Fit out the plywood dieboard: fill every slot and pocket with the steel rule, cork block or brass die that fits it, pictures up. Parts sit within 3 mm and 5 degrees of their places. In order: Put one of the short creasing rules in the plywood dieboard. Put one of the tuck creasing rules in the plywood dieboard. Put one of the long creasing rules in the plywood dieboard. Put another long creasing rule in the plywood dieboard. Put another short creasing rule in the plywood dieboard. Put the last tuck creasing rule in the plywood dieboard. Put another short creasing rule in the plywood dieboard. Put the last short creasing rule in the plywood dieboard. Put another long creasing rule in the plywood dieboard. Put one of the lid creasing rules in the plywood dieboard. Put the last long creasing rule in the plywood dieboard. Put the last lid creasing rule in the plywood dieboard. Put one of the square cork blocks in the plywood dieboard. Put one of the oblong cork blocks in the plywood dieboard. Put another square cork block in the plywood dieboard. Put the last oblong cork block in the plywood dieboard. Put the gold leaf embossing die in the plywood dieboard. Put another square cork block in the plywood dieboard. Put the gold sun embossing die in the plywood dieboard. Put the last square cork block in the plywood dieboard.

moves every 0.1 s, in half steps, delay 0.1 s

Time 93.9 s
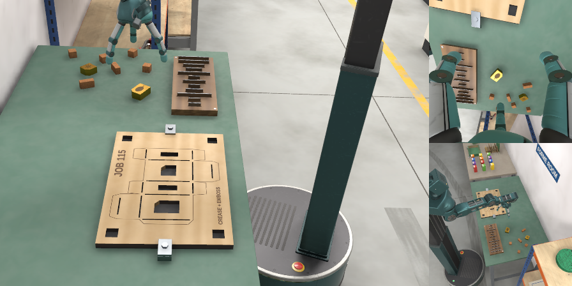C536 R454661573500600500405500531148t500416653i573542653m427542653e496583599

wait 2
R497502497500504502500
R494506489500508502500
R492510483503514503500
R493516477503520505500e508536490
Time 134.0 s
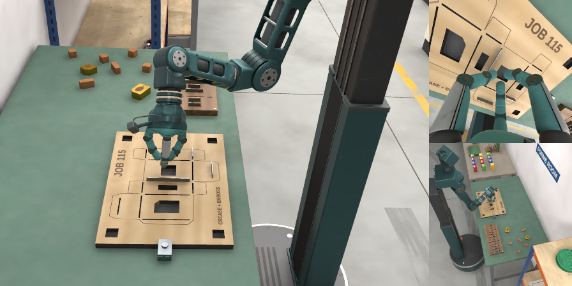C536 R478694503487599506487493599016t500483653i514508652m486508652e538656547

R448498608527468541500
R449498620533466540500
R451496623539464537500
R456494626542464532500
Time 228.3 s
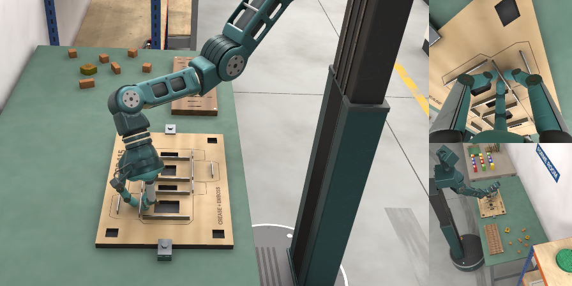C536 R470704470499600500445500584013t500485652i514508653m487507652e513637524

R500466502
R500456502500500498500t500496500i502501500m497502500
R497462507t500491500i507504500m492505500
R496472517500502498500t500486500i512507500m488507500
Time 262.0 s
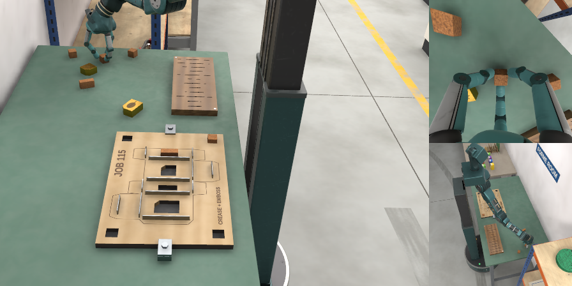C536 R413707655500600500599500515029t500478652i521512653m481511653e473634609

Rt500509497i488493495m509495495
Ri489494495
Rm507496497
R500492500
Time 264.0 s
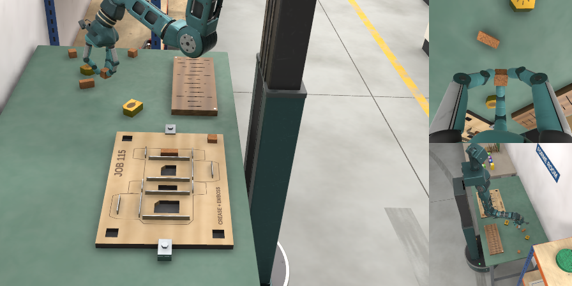C536 R425693601500600501593500538026t500480652i520511652m482510651e496650576

R542500376498470500500
R545500378498466498500
R545502379498464498500
R545502379498462500500
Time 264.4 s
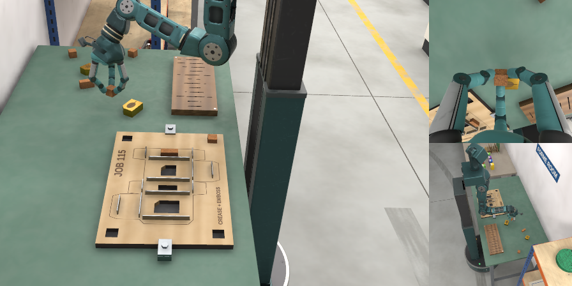C536 R436693572500600501580500560026t500480652i520511652m482510651e513650569

R548504381498458500500
R548508385498458500500i486490493m511495495
R546510392498458500500i486490493m511495495
R539510409498464498500i486490493m511495495
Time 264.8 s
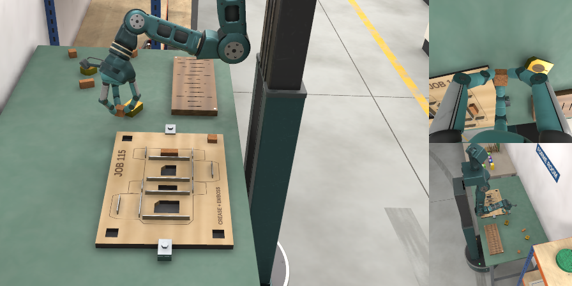C536 R445695550499600501561500579026t500480652i520511652m482510651e520650571

R530510430498472498500i486490493m511495495
R517510457498482498500i486490493m511495495
R507508478i486490493m511495495
R502504491498496500500i486490493m511495495
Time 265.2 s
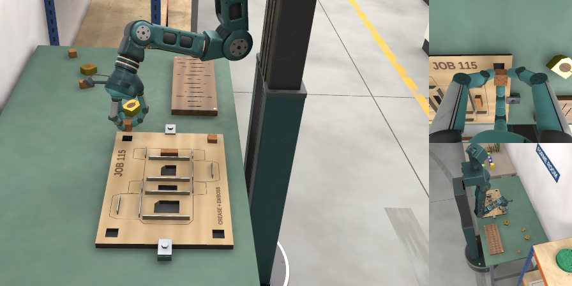C536 R451696538500600500546500589026t500480652i520511652m482510651e520649575

Ri486490493m511495495
Ri486490493m511495495
R500500500i486490492m511495495
Ri486490492m511495495
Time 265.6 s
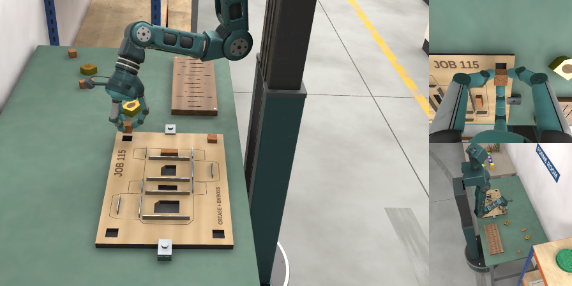C536 R451697537500600500545500589026t500480652i520511652m482510651e520649575

R498510500500498500500i486490492m511495495
R498522500498496500500i487490493m511495495
R498528500498496502500i487490493m511495495
R500526500i487490493m511495495
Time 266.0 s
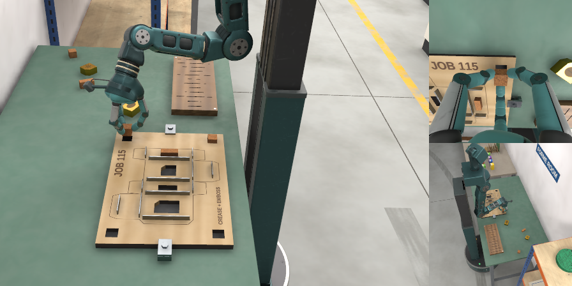C536 R451700537499600499543501590026t500480652i520511652m482510651e521649575

R500522500i487490493m511495495
R500518500i487490493m511495495
R500516500i487490493m511495495
R500514500i487490493m511495495
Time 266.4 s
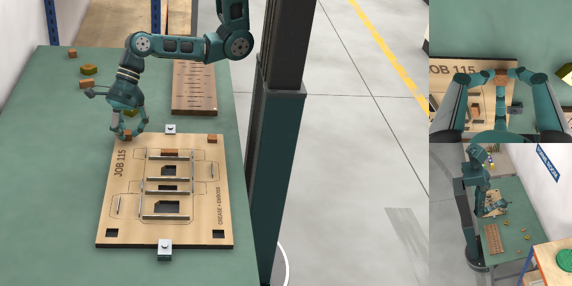C536 R451705537499600499543501590026t500480652i520511652m482510651e521649576

R500510500i487490493m511495495
Ri487490493m511495495
Ri487490493m511495495
Ri487490493m511496495
Rt501509496i489491494m509496496
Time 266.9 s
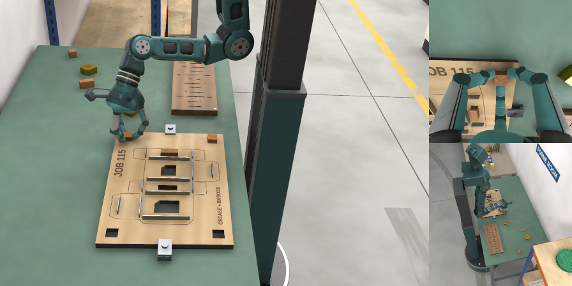C536 R451706537499600499543501590026t500480652i520511652m482510651e521649576

Rt500504499i495496498m504498499
R500498500t500499500i501500500m499500500
Rt500499500
Rt500498500i501501500m499501500
Rt500498500i501501500m498501500
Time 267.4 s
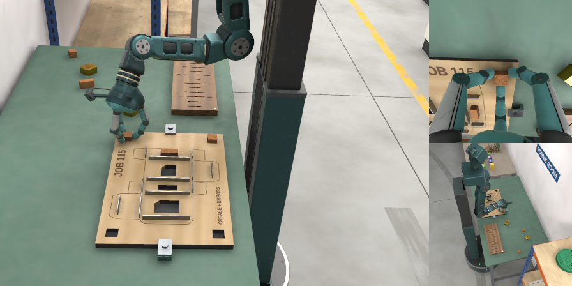C536 R451706537499600499543501590029t500478653i522512653m481511652e521649576

Rt500496500i503502500m497502500
hold
Rt500497500i501501500
Rm498501501
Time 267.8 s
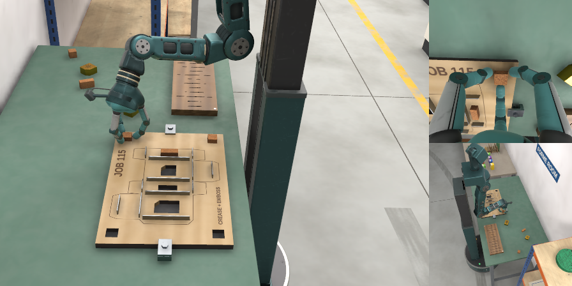C536 R451706537499600499543501590037t500473653i524514653m477513652e521649576

Rt500499500
Rt500499500
R500498500
R500490500
R500480500
R500468500
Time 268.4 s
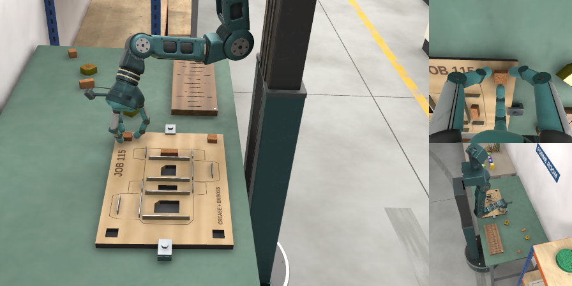C536 R451704537499600499543501590038t500472653i524514653m477514653e521649576

R500458500502500498500t500499500i501501500m499501500
R497460505502502498500t500493500i506503500m494504500
R492468510502506498500t500488500i511506500m489506500
R479480527500518500500
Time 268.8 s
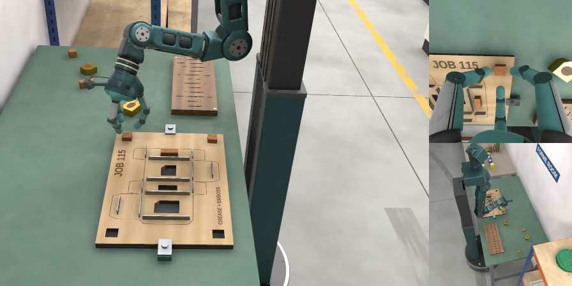C536 R450696538500600500544500590045t500468653i527515653m474515653e520649575

R465486547500532500500
R451492568500546500500
R443496584500554500500
R437500596502558500500
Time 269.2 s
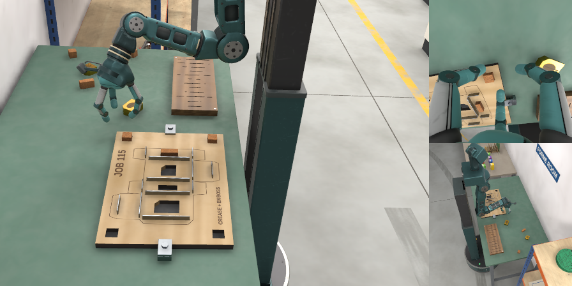C536 R441694551500600499569501572063t500460653i535520653m466520653e517650571

R434500601502558500500
R435500604502556500500
R437500606502554500500
R440502607502552502500
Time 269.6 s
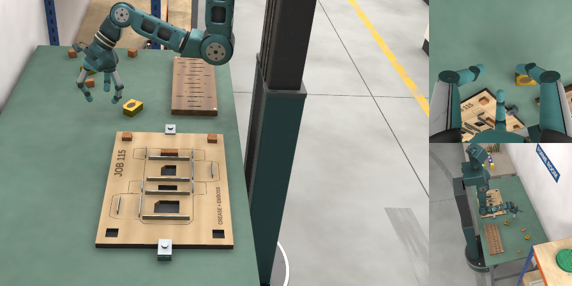C536 R427693573501600499592500538063t500460653i535520653m466520653e507651570

R440506609502548502500
R442510607502544502500
R447514604502540500500
R458516587502534500500
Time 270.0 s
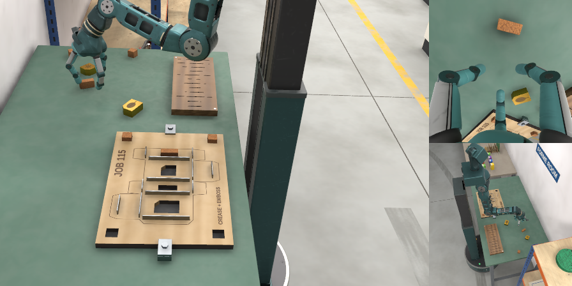C536 R415695595500600499600500506063t500460653i535520653m466520653e493650575

R468516568502526502500
R481514543502516502500
R490510521
R497504507
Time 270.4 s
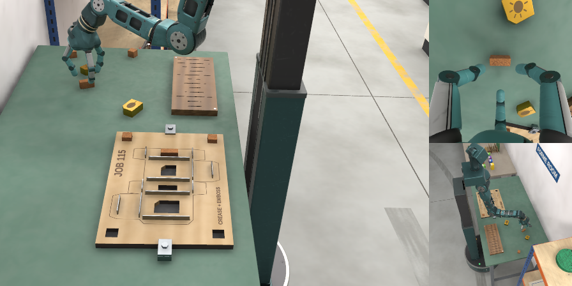C536 R410698606500600500600500493063t500460653i535520653m466520653e488648578

hold
hold
hold
R498512498500502500500
R498526498
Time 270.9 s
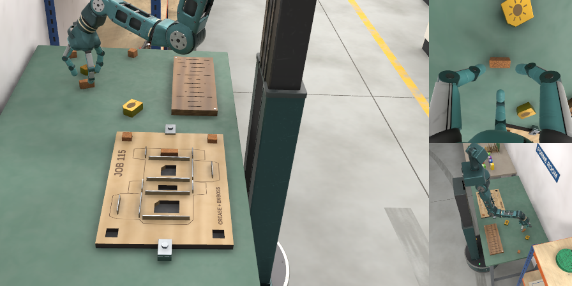C536 R410698606500600500600500493063t500460653i535520653m466520653e488648578

R500532498
R500530498t500503500i497498500m503498500
R500524498t500509500i492496500m508495500
R500516500t500512500i489494500m511494500
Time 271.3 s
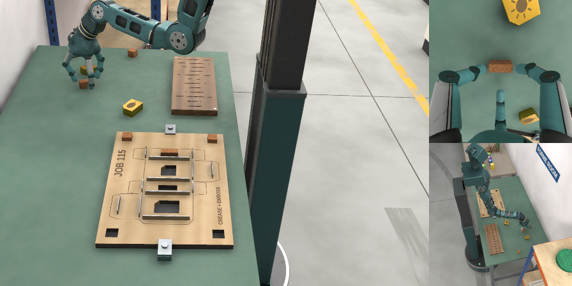C536 R410704606500600500600500492062t500461653i534520653m466520653e488648578

R502510500t500502499i498499499m503499499
Rt500503498i495497498m504498498
Rt500507497i490494496m506496497
R500502500t500509497i489494496m508495496
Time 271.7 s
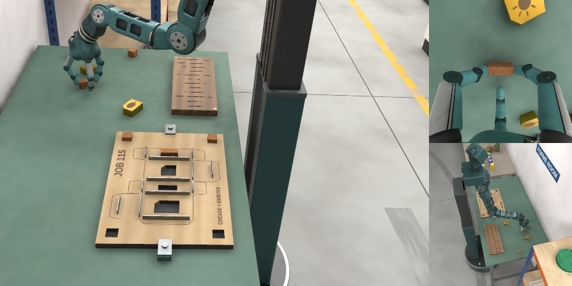C536 R410706606500600500600500492050t500466652i530517652m473515652e488648578

Rt500510498i489493497m507496498
hold
hold
hold
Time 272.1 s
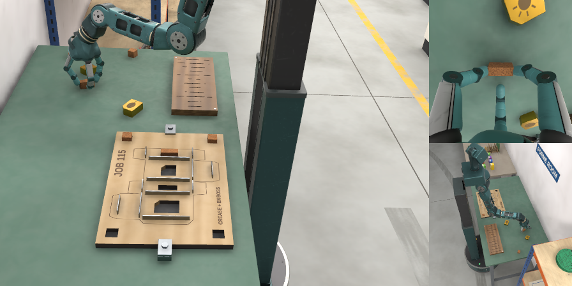C536 R410707606500600500600500492041t500467652i529517652m482510649e488648578

R500492500
R500480500
R500464500
R500454500
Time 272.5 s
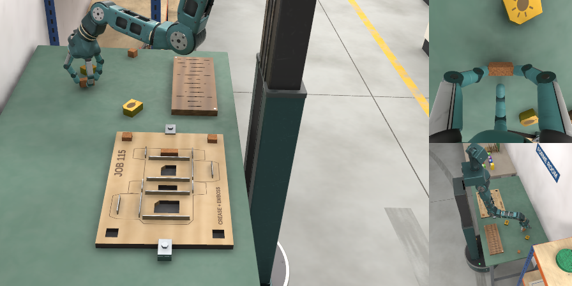C536 R410703606500600500600500492041t500467652i529517652m482510649e488648578

R503456493500498500500
R506464482500492500500
R517476457500478500500
R530484430500464500500
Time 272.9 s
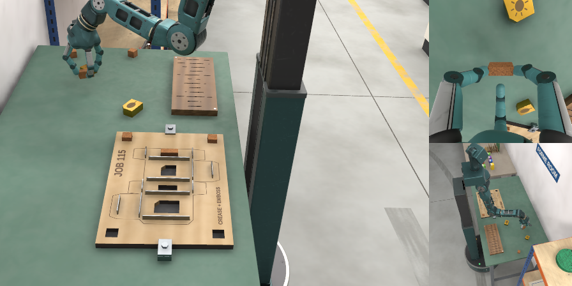C536 R411695601500600500600500499041t500467652i529517652m482510649e490649577

R544490402500450500500
R553496388500440498500
R558498383500434498500
R560500382498432498500
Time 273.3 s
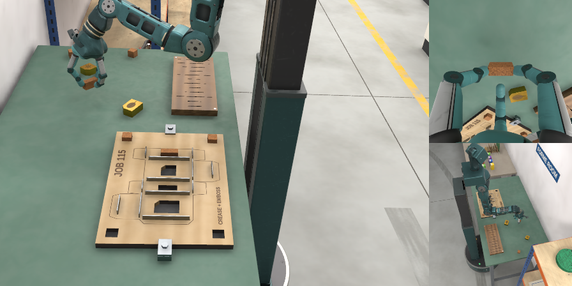C536 R421694582500600501594500534041t500467652i529517652m482510649e498650572

R561502384498430498500
R561502388498426498500
R564500392498424500500
R565500394498424500500
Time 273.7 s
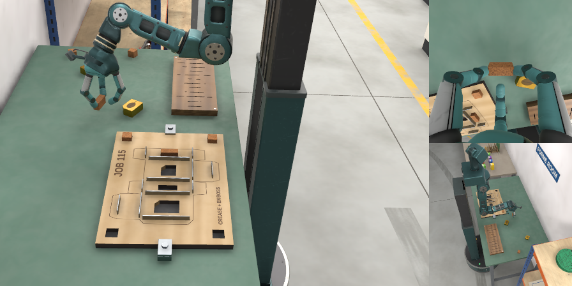C536 R435693555499600501559500581041t500468652i529517652m482510649e511651570

R563500396498424498500
R564502400498424498500
R564502402498424498500
R567500403498424498500
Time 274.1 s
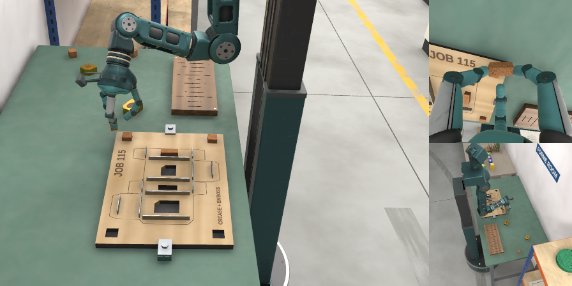C536 R449694534499600501507500600041t500468652i529517652m482510649e512650572

R567500403500422498500
R569500405500422498500
R571502404500424498500
R573504404497424497500
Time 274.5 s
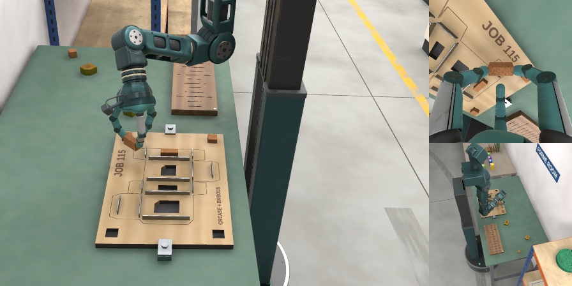C536 R464694514499600501453499588041t500468652i529517652m482510649e506651570

R574508408497428497500
R571508413500434498500
R560510427500446498500
R547510445500458498500
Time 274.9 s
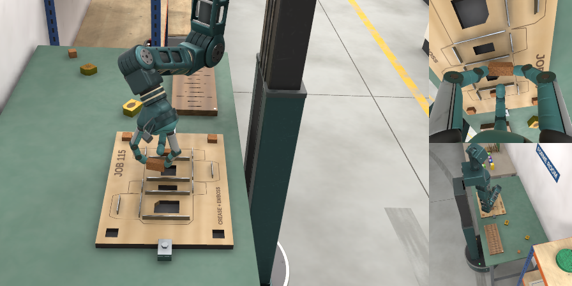C536 R479695497499600500417499556041t500468652i529517652m482510649e500650561

R527508465498474498500
R513504483498488498500
R505502495500496498500
hold
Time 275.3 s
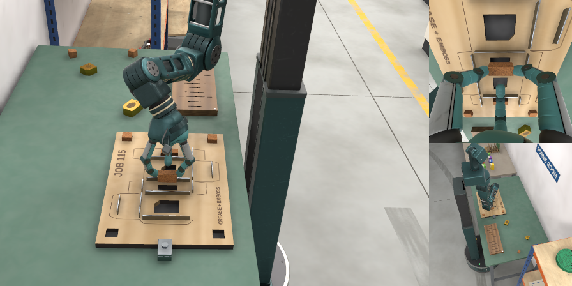C536 R483697492500600500411500545041t500468652i529517652m482510649e499649557

hold
hold
R500512500498500500500
R500524502
R500526502
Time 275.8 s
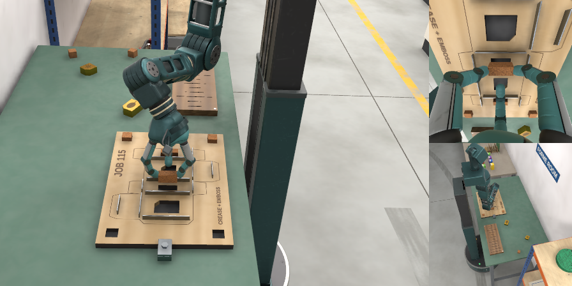C536 R483697492500600499411500545041t500468652i529517652m482510649e499649557

R500524502
R500522500
R500520500
R500516500
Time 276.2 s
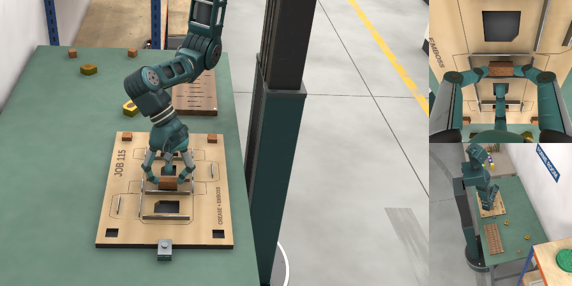C536 R483703492500600499411500545041t500468652i529517652m482510649e499650558

R500514500
R500510500
hold
hold
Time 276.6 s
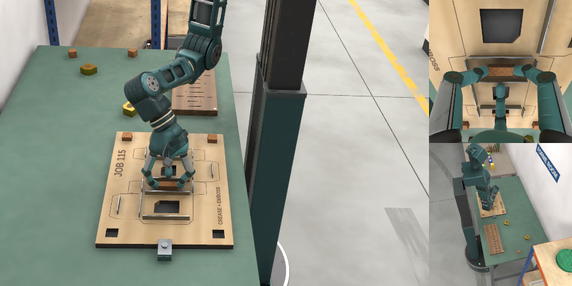C536 R483706492500600499411500545041t500468652i529517652m482510649e499650558

R500500500t500504499i494497498
Rt500501500i499500500
Rt500499500i501500500m499501500
Rt500498500i501501500m498501500
Rt500498500i502501500m497502500
